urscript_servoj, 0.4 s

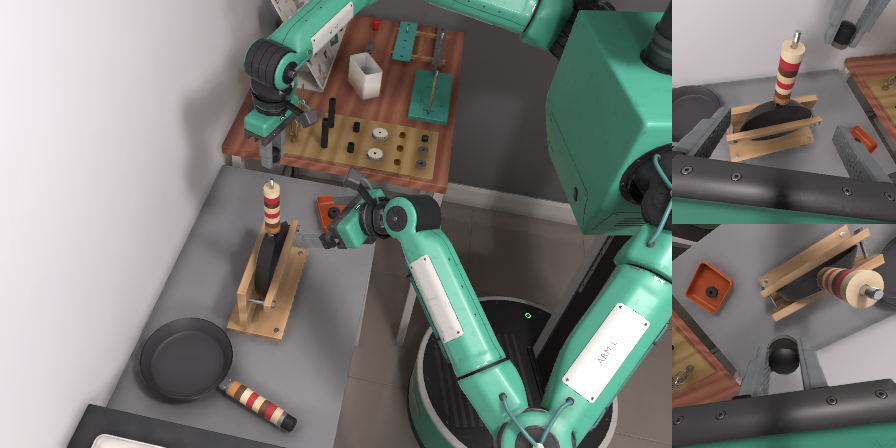R joints 102 18 -106 74 -76 82 -94, 690 -74 323, 0 0 -100, 55 84 0, 28. L joints 49 41 -54 123 -142 63 -146, 601 81 312, 66 -49 -57, -60 -80 1, 110. Torso joints 667. Base. Camera 660 837 1145, -8 -66 -74, -100 5 6
servoj([1.7772, 0.3194, -1.8418, 1.2917, -1.3285, 1.4248, -1.6335]) # right
rq_move(190) # right
servoj([0.8516, 0.7164, -0.9386, 2.1505, -2.4710, 1.0955, -2.5567]) # left
rq_move(0) # left
set_torso([0.667])
set_base([0.000, 0.000, 0.0000])

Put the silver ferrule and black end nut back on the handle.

servoj([1.8148, 0.1759, -1.7344, 1.1543, -1.3063, 1.5543, -2.3594]) # right
rq_move(255) # right
servoj([0.8500, 0.7165, -0.9392, 2.1500, -2.4727, 1.0937, -2.5570]) # left
set_torso([0.668])
set_base([0.000, 0.000, -0.0003])
